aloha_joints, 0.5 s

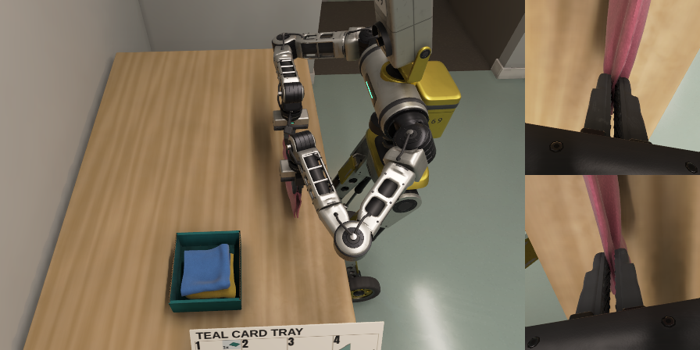R joints 75 25 -81 118 79 -98 1, 330 -42 146, 0 0 -100, 100 1 0, 7. L joints 61 48 -66 129 77 -103 -14, 328 165 146, -1 0 -100, -100 -2 1, 5. Torso joints 434. Base. Camera 484 865 1128, -4 -61 -79, -100 7 0
[1.072, 0.844, -1.150, 2.256, 1.344, -1.803, -0.238, 0.05, 1.301, 0.429, -1.420, 2.063, 1.375, -1.716, 0.021, 0.06, 0.434, 0.000, 0.000, 0.000]

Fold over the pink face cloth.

[1.072, 0.844, -1.151, 2.256, 1.342, -1.805, -0.238, 0.04, 1.301, 0.429, -1.420, 2.063, 1.375, -1.718, 0.021, 0.04, 0.435, 0.000, 0.000, 0.000]
